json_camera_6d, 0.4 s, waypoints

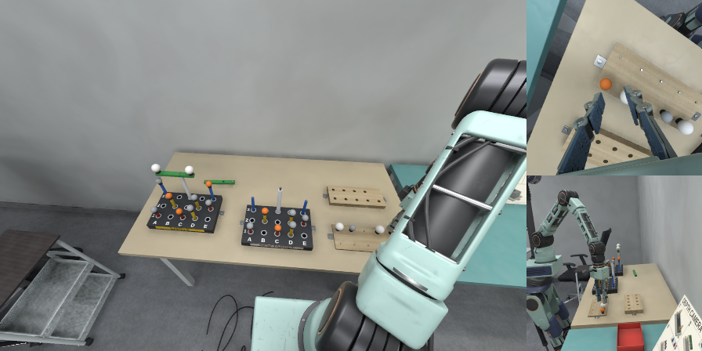R 492 177 747, -1 68 73, -76 47 -44, 38. Base. Camera 758, 0 -67 -74
{"arm": {"position": [0.492, 0.177, 0.747], "rotation": [0.647, 0.563, -0.515, -0.763, 0.470, -0.445], "gripper": 0.038}, "base": [0.000, 0.000, 0.000]}

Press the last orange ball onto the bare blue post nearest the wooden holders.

{"arm": {"position": [0.510, 0.186, 0.756], "rotation": [0.646, 0.561, -0.517, -0.763, 0.475, -0.439], "gripper": 0.038}, "base": [0.000, 0.000, 0.000]}
